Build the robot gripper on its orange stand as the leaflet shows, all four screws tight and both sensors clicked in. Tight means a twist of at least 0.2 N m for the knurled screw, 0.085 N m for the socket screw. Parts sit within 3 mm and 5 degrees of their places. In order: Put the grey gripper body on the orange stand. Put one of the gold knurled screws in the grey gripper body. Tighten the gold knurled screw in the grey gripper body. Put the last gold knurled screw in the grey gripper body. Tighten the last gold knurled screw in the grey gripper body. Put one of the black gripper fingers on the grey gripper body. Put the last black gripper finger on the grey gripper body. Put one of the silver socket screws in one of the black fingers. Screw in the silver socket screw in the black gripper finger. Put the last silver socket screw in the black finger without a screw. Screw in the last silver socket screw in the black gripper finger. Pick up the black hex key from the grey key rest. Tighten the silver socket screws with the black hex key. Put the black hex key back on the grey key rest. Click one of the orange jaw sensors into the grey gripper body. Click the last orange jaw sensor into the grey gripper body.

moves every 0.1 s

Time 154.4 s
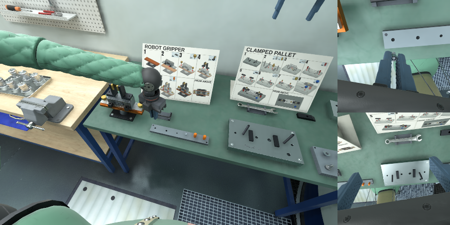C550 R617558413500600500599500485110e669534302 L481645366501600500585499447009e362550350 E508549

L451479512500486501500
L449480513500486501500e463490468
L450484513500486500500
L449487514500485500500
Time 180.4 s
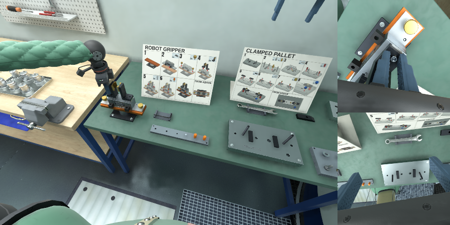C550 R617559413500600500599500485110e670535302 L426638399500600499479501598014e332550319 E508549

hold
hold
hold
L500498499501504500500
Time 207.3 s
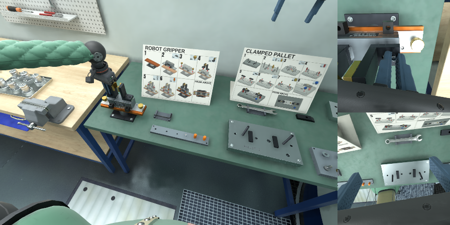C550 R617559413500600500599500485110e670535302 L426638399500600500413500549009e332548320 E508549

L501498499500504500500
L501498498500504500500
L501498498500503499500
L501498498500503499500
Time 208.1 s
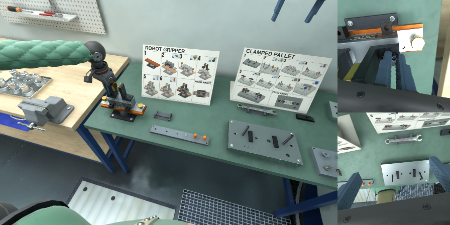C550 R617560413500600500599500485110e670535302 L426638399500600500418500557009e332548320 E508549

hold
L501497499500501500500
L501496498
L501494498
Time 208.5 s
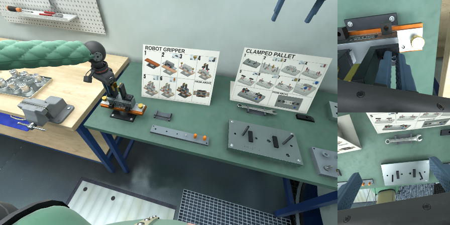C550 R617560413500600500599500485110e670535302 L426638399500600500419500558009e332548320 E508549

L501493498
hold
hold
L501491499
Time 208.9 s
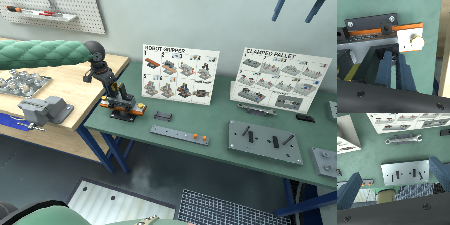C550 R617559413500600500599500485110e670535301 L426638399500600500419500558009e332548319 E508549

L501490499
hold
hold
hold
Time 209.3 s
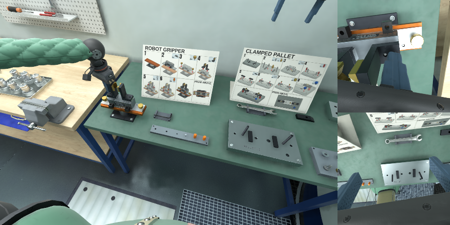C550 R617559414500600500599500485110e670536302 L426636399500600500419500558000e332548320 E508549

L501499500
hold
hold
R501498497
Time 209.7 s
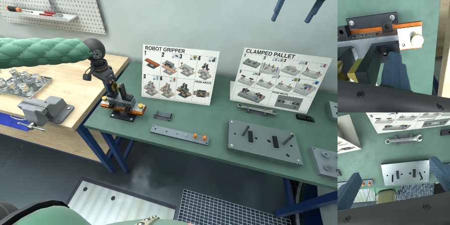C550 R617560413500600500599500485110e670536302 L426636399500600500419500558000e332547319 E508549

L500498498
L499497497
L497492495
L494489490500499500500
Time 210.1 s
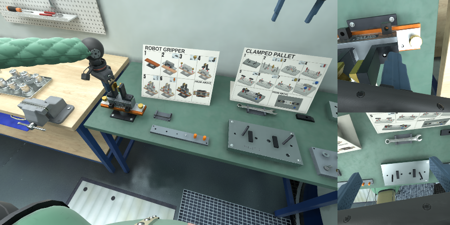C550 R617560413500600500599500485110e670536302 L425634398500600500418500558000e331547318 E508549

L490489479501496500500
L489490469501492500500
L498493463500487500500
L512496464499481500524e500500499
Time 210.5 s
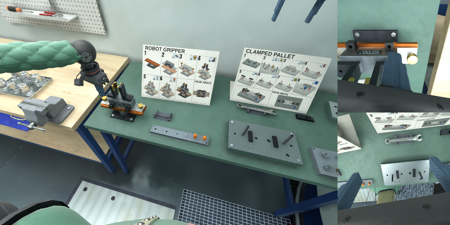C550 R617559413500600500599500485110e671536302 L423631385501600501410500544000e325548309 E508549

L530499472499474500500e511499517
L544501480500469501500e520499532
L551502484500467501500e525500539
L550502485500467500500e529501540
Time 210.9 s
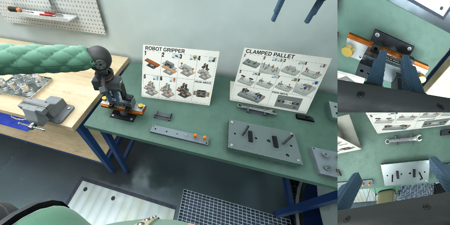C550 R617560414500600499599500485110e670536302 L441632377499600501400499500024e330548317 E508549

L551501483500466499500e531501540
L550501483500466499500e535501541
L550503483500466500500
L549507485500468500500
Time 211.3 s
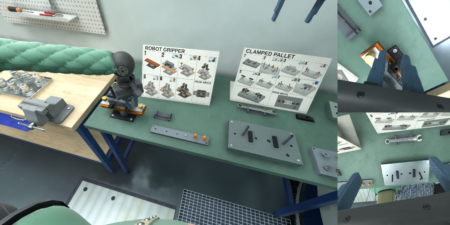C550 R617560413500600500599500485110e670536302 L463634370499600500413500451024e343548333 E508549

L549513486500469500500
L548518486500470499500e543514537
L547520487500471499500e545515535
L546521486500471500500
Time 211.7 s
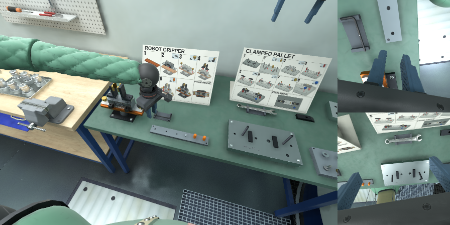C550 R617560413500600500599500485110e670536301 L484643364499600500443500418024e361553349 E508549

L545522486500471500500
L547522486500471499500
L546521487500472499500e548524524
L546523486500471500500
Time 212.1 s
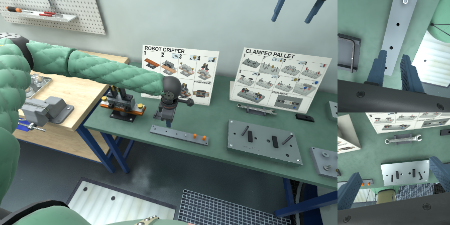C550 R617560413500600500599500485110e670535301 L505653359499600499484499401024e380563360 E508549

L545523486501471500500
L540521488501475499500
L531517490500481499500
L519512493500487499500
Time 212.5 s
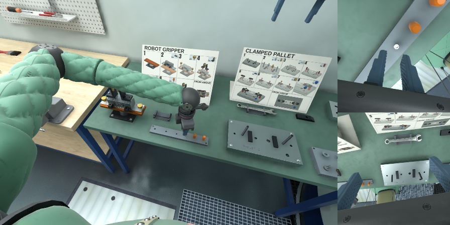C550 R616560413500600500599500485110e669535301 L520662354499600500517500402024e397574366 E508549

L508506496
L501502498500498500500
hold
hold
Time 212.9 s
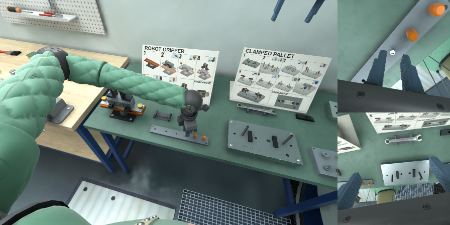C550 R616560413500600500599500485110e669535302 L522663354499600499521500402024e401577367 E508549

hold
hold
hold
L497499499
hold
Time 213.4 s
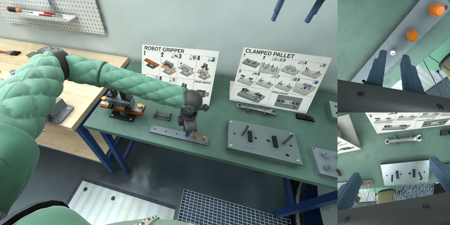C550 R616560413500600500599500485110e669535301 L521663354499600499521500402024e400577366 E508549

hold
hold
L499505500
L500512501501501499500e504506500
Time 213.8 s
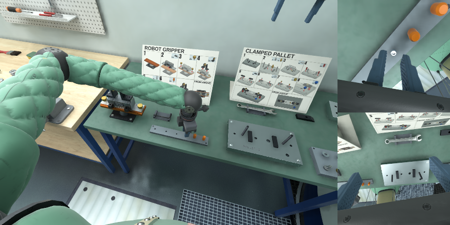C550 R616560413500600500599500485110e669535302 L521665354500600500521500402024e400577366 E508549

L500512500
L499508500
L499504499
hold
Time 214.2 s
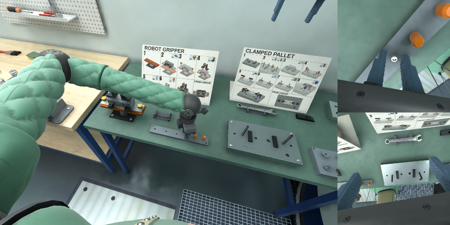C550 R616560413500600500599500485110e669535301 L521669354500600500520500402024e400579366 E508549

hold
L499499499500500500476
hold
hold
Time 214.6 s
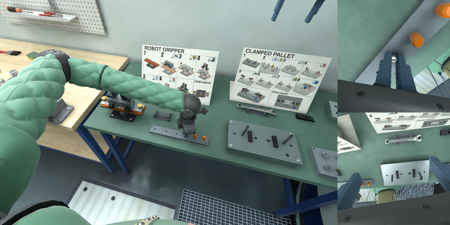C550 R616560413500600500599500485110e669535301 L521669354500600500520500402009e401579366 E508549

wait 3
L499489499
L498480499500498500500
L494474501500493500500
L490474504500486500500
